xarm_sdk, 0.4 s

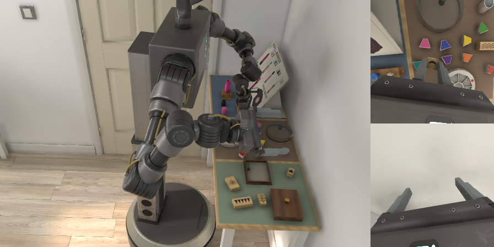R 436 -498 615, 93 35 -12, 28 -87 -40, 110. L 373 233 80, 36 -4 -93, -12 -99 0, 26. Base. Camera 315 -1300 1285, -14 75 -65, 98 21 3
right.set_servo_cartesian([436.3, -498.1, 615.0, -106.9, -65.4, -54.0])
right.set_gripper_position(850)
left.set_servo_cartesian([373.0, 232.6, 80.5, -179.9, -21.2, -6.8])
left.set_gripper_position(197)
base.move(0.0, 0.0, 0.0)

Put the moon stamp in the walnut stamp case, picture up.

right.set_servo_cartesian([436.3, -498.2, 614.9, -106.9, -65.4, -54.0])
left.set_servo_cartesian([389.1, 153.1, 83.5, -180.0, -20.9, -24.7])
left.set_gripper_position(2)
